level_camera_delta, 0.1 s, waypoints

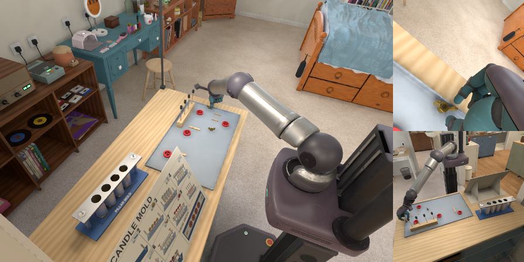R 165 863 1118, 0 100 0, 28 0 96, 10, tips 15 30 124, 15 65 125, 7 44 72, -10 40 63, -22 39 57. Base. Camera 891, 5 70 72, 100 -8 0

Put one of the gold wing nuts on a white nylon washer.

R500486500500501500499t500500500i500500499m500500502r500500502l501500502 B500501501
